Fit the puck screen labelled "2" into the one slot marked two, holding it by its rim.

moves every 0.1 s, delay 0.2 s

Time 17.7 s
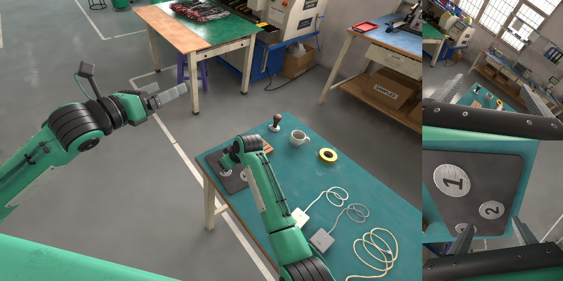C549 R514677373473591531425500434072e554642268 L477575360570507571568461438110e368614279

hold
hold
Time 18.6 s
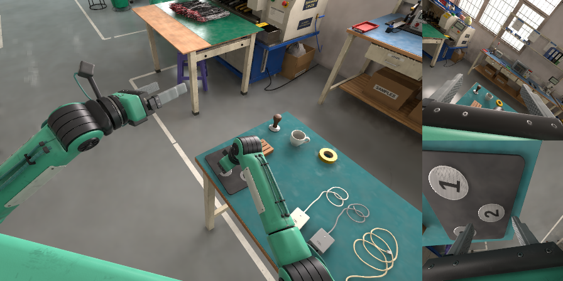C549 R514678373473591531425500433072e555642268 L477575360570507571568461438110e368614279

R500503499
R499507499500500501494
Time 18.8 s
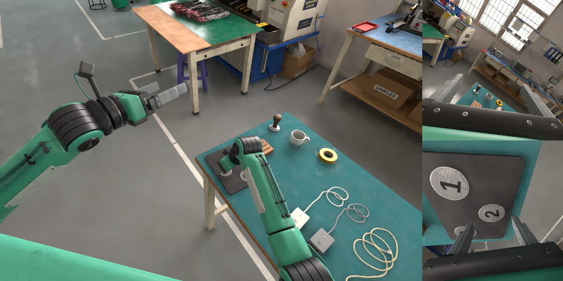C549 R514678373473591531425500433072e555642268 L477575360570507571568461438110e368614279

R499508499
R500507499
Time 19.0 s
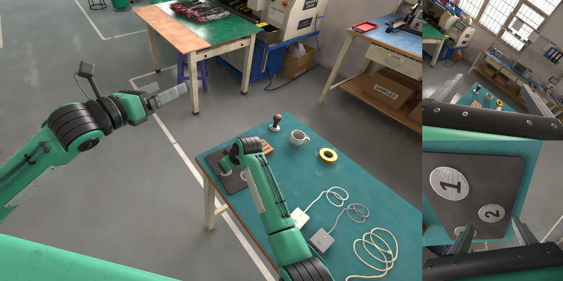C549 R514680373472591531425500433066e555642267 L477575360570507571568461438110e368614279

R500506499
R501505499
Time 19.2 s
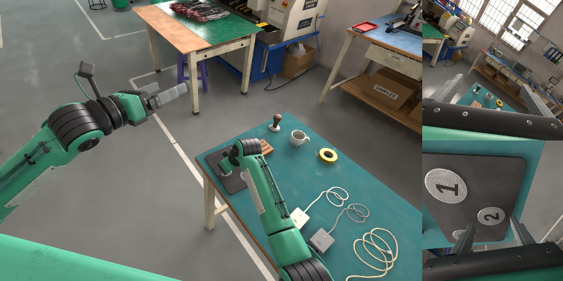C549 R514681373472591531425500433066e554642267 L477575360570507571568461438110e368614279

R501502499
hold
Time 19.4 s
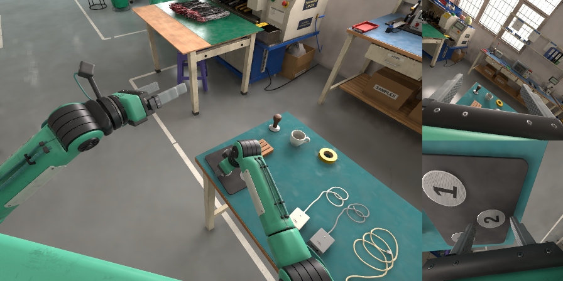C549 R514683373472591531425500433066e554642267 L477575360570507571568461438110e368614279

R501500499500500500494
hold
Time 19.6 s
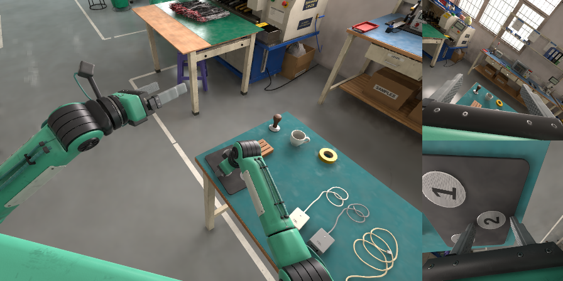C549 R514683373472591531425500433066e555642267 L477575360570507571568461438110e368614279

R500500499500500500494
hold
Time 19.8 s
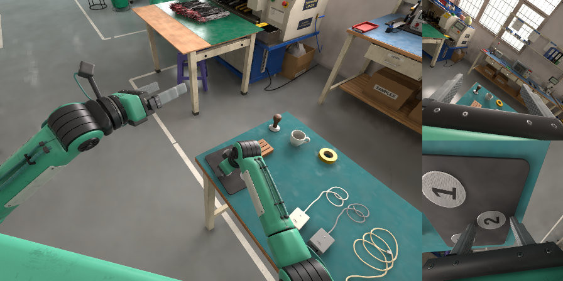C549 R514683373472591531425500433060e555642267 L477575360570507571568461438110e368614279

R500500499500500500494
hold
